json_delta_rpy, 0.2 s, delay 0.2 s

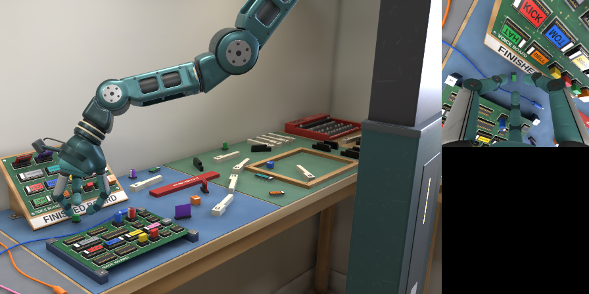R 418 403 42, 21 -2 -98, 0 -100 3, 32, tips 0 -24 152, 21 12 152, -21 12 152. Base. Camera -404 1022 469, 57 -77 -28, -80 -60 2

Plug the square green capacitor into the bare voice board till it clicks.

{"arm": {"position": {"x": -0.1, "y": 0.4, "z": -11.1}, "rotation": {"roll": 0.0, "pitch": 0.0, "yaw": -0.9}, "grip": 0.10, "thumb": {"thumb_x": 0.0, "thumb_y": 9.6, "thumb_z": -0.2}, "index": {"index_x": -7.6, "index_y": -4.7, "index_z": 0.0}, "middle": {"middle_x": 7.6, "middle_y": -4.8, "middle_z": 0.0}}}
